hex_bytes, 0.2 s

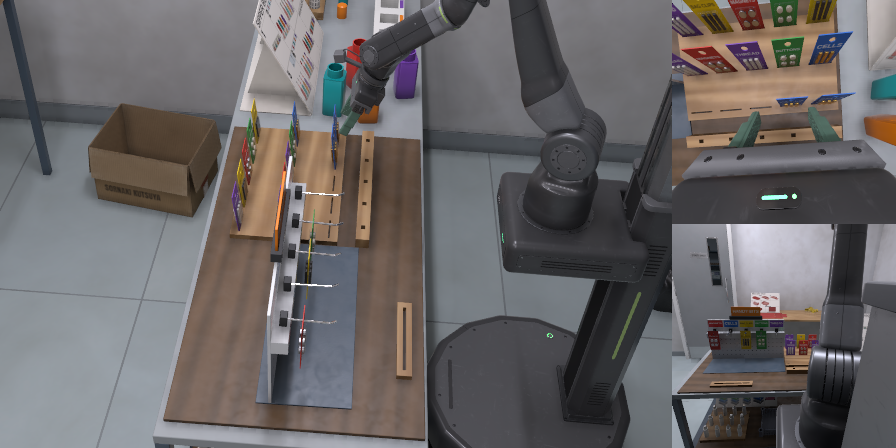R 76 1214 1671, -39 92 2, 6 0 100, 68. Base. Camera 1375, 3 68 73, 100 -4 0

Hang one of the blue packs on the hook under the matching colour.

7E188282980080080060A800800800
